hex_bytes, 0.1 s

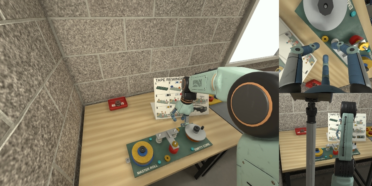R 243 516 435, 0 100 -1, -77 -1 -64, 38, tips 0 -27 147, 23 13 146, -23 14 147. Base. Camera 619, 0 58 81, 100 0 0

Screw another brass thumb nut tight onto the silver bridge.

7FD7FD8B3800800800BAC800800800800800800800800800800800800
